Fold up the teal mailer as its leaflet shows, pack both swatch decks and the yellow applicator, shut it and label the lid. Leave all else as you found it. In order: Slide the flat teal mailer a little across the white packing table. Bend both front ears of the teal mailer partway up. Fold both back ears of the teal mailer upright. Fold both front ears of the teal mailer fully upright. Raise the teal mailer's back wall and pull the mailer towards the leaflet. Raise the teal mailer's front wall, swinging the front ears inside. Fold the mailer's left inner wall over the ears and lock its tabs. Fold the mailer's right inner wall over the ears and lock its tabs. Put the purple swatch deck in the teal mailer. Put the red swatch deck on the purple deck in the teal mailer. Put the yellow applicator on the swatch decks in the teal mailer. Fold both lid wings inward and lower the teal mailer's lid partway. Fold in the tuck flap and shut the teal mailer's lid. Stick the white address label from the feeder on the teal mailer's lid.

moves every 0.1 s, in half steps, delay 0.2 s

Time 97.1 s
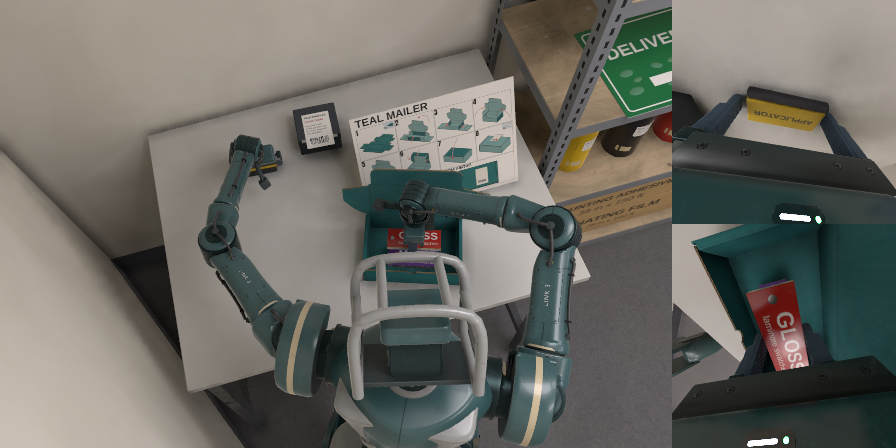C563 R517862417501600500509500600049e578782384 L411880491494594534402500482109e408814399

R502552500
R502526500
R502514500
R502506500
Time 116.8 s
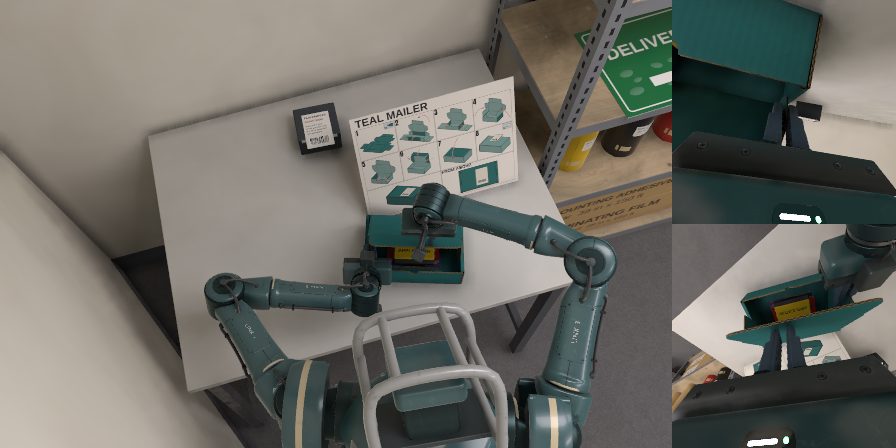C563 R523824403501599511400500509009e588766362 L488857414504557582400501504012e412818370

hold
hold
hold
L500500498
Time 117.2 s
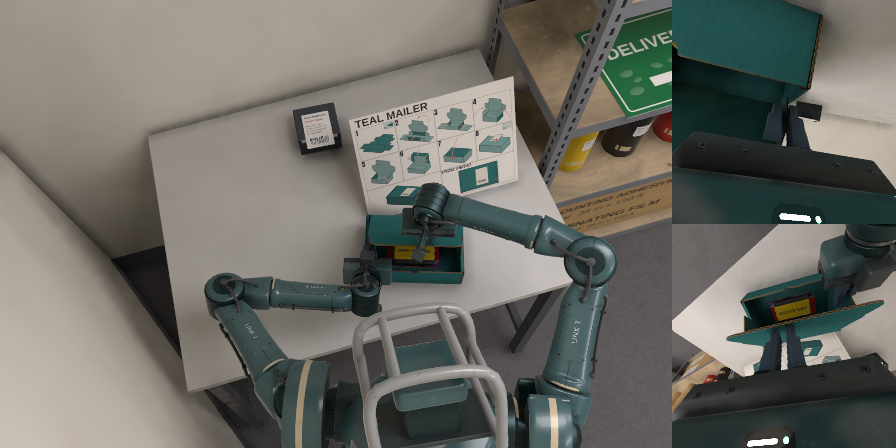C563 R523824403501599511400500509009e588766362 L489857414504557582400501504008e412818370

L498502484496500501500
L495504463490498501500
L491504454486498502500
L484500455480500501500
L458496471474500500500
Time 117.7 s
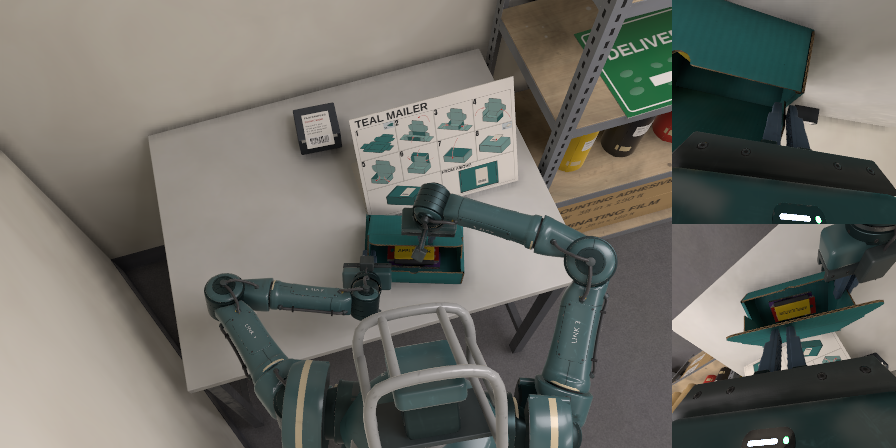C563 R523824403501599511400500509009e588766362 L488858409503561579400500504008e412819370

L427492491469500502500e429456449
L415486512467500503500
L420476524465502503500
L448462535470518510500
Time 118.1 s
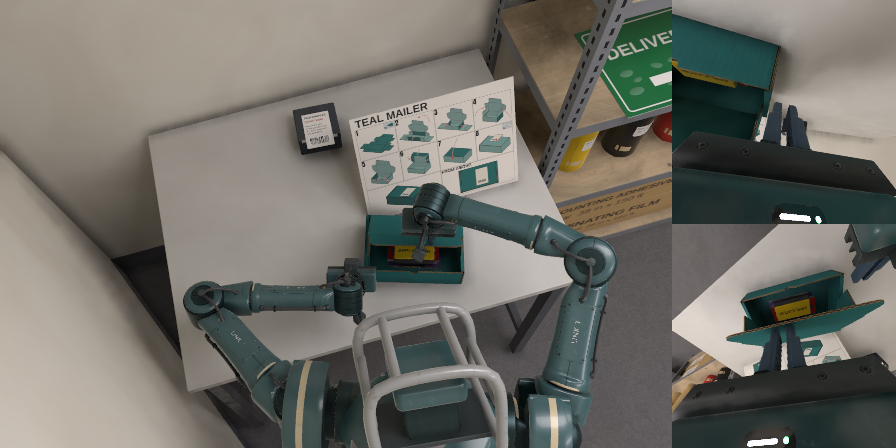C563 R523824402501599511400500509009e588766362 L474856405502578563400500504008e399811360

L479452545479538521500
L497450550484548526500
L505454551486552528500
L519470549486554526500
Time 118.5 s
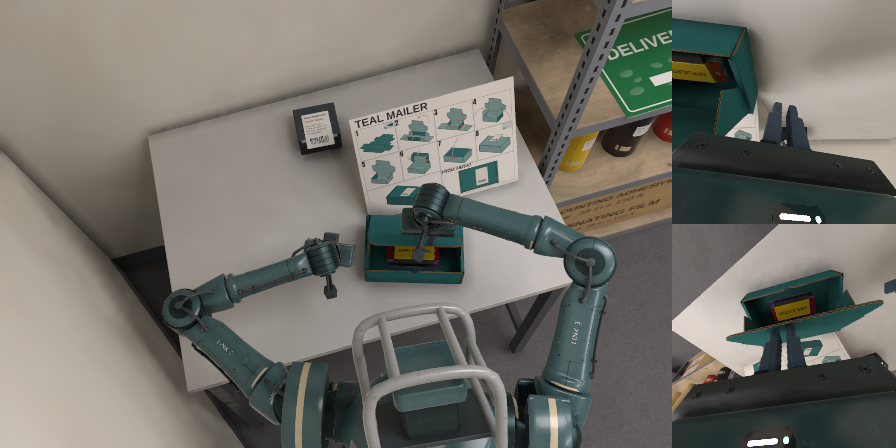C563 R523824403501599511400500509009e588766362 L468847414504588547404490527008e397804358

L537488548485554522500
L552504548483554520500
L559512549483556520500e573490555
L565516550485556520500e585486555
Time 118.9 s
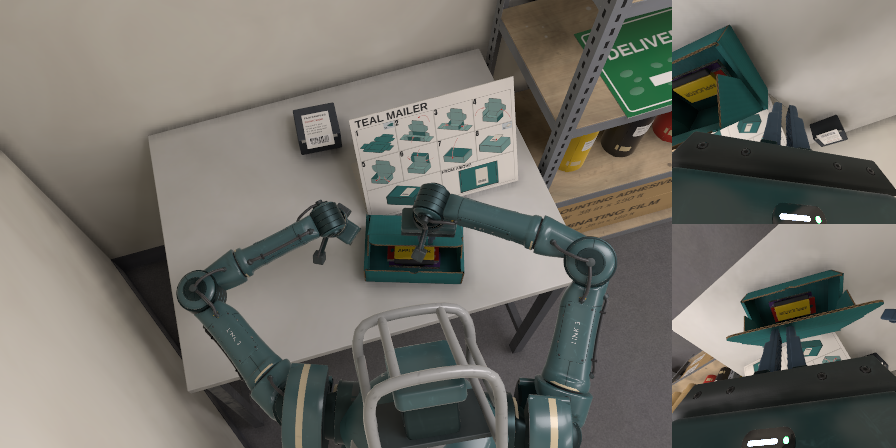C563 R523824403501599511400500509009e588766362 L473843423505593536422482559008e404801366

L568518548485554520500e590494550
L570524545485554518500e597504545
L573534541488552514500e603508540
L578548532490548513500e601514529
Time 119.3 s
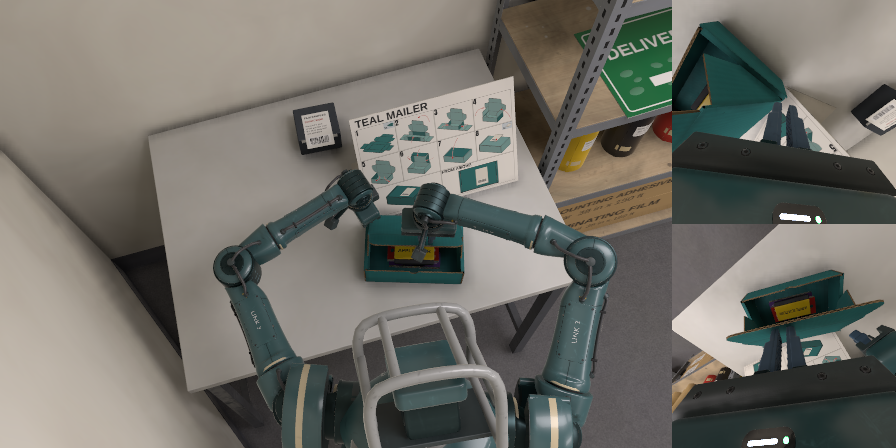C563 R523824403501599511400500509009e588765362 L489847435503598520460483590008e427799380

L578554522495542509500
L553562510497528504500
L519564505
L502546502
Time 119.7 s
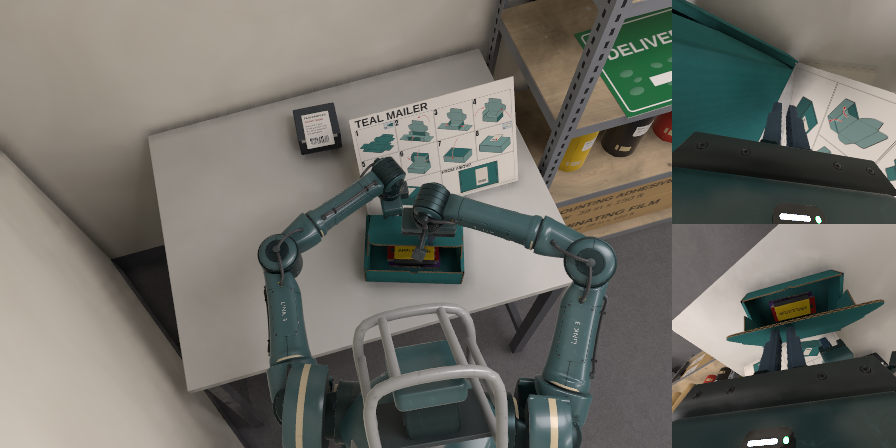C563 R523824403501599511400500509009e588766362 L504857440501599513488487598008e444802384

hold
hold
hold
R503534482498498500500 L496530497
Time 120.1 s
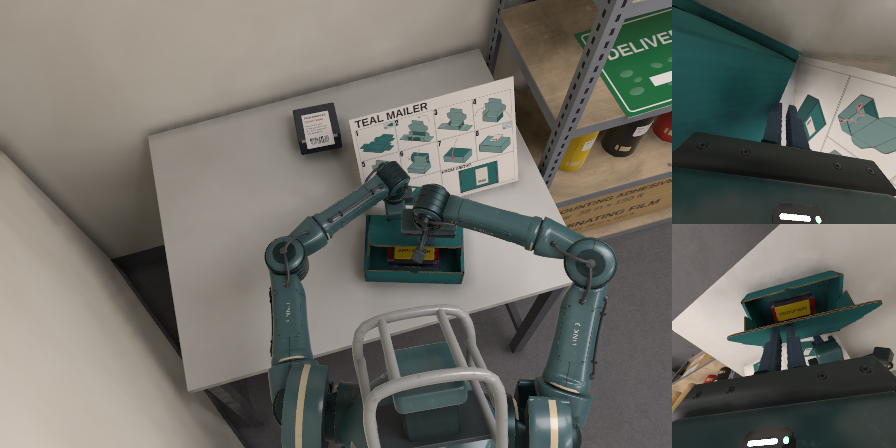C563 R523824402501599511400500509009e588766362 L505860440502599514490487599007e447805385

R504568460
R501586454498498500500
R498588457e509518509
R497590465e500522512
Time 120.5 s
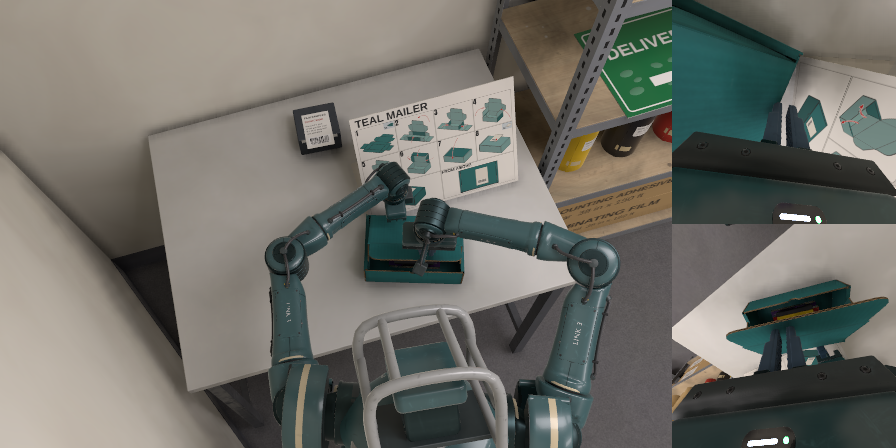C563 R523834396501599511400500508009e590768362 L505861440502599514490487599008e447806385

R498594473e496530516
R498594484e491538519
R498590490e491538519
R499584482e489536517
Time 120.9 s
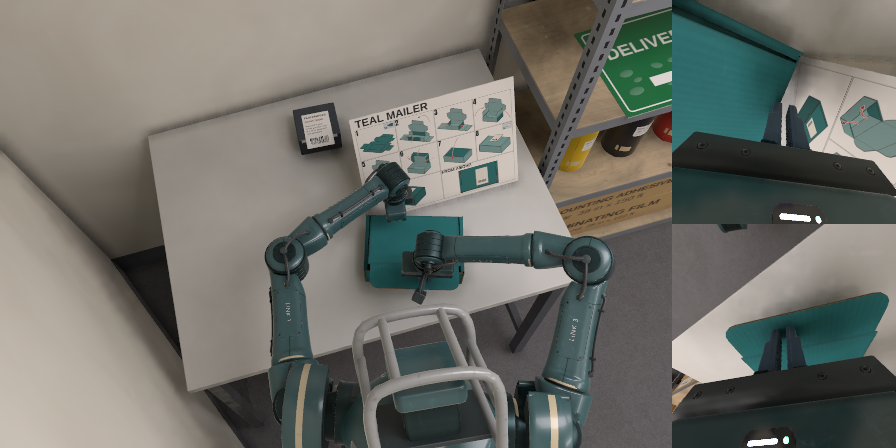C563 R523856389501599510400500508009e590776366 L505862440502599513490487599008e447806385

R498576471e486532514
R500574474e490532513
R499558492e490530511
R501528506498500502500e495518505
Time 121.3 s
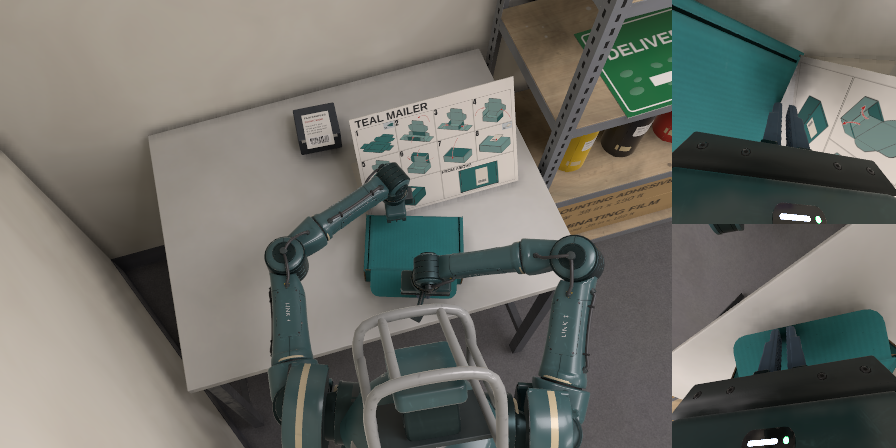C563 R522869385501599511400500508009e588781369 L505862440502599514490487599007e447806385

R501498518
R504472529
R503456535
R502448541
